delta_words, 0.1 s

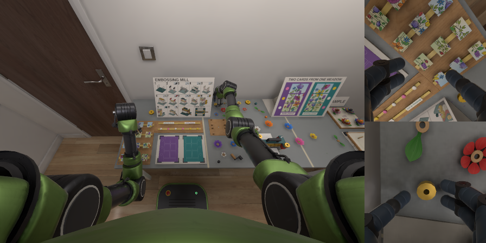R 282 769 676, 0 100 0, 26 0 -96, 39, tips 0 -28 146, 12 28 147, -12 28 147. L -280 626 358, 0 100 0, -66 0 75, 53, tips 0 36 145, 12 -34 146, -12 -35 146. Base. Head 0 57. Camera 800, 0 84 54, 100 0 0

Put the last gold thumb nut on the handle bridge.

R down 14 tipaway 0 close 1i500500500m500500500 L right 0 open 1t500500500i500500499m500500500 B500500500
